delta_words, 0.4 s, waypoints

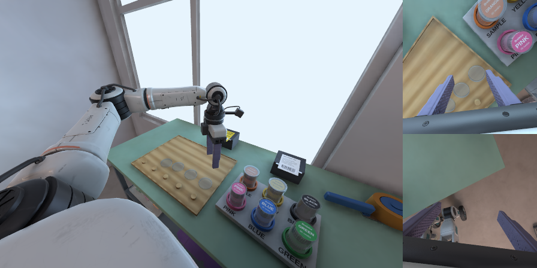R 462 230 -206, 0 100 0, 31 0 -95, 128. L 45 366 418, 1 100 0, 21 0 -98, 72. Base. Camera 503, 0 52 86, 100 0 0

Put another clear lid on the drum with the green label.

R up 1 tipaway 0 L left 132 down 21 away 60 tipaway 0 B500500500
